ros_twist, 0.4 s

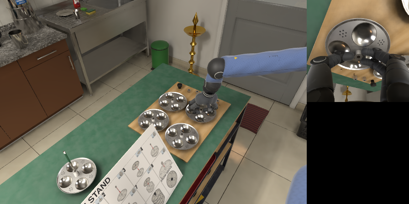R 733 -445 31, 26 -12 -96, 59 80 6, 16, tips 0 -21 159, 15 18 160, -15 18 160. Base. Camera 175 240 894, 62 -40 -68, -58 -81 -4

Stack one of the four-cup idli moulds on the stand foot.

twist: {linear: {x: 0.000, y: -0.001, z: -0.001}, angular: {x: 0.00, y: 0.00, z: 0.00}}
gripper: {position: 0.000}
thumb: {thumb_x: 0.000, thumb_y: 0.020, thumb_z: -0.011}
index: {index_x: 0.000, index_y: -0.017, index_z: -0.008}
middle: {middle_x: 0.000, middle_y: -0.016, middle_z: -0.008}
cmd_vel: {linear: {x: 0.000, y: 0.000}, angular: {z: 0.000}}
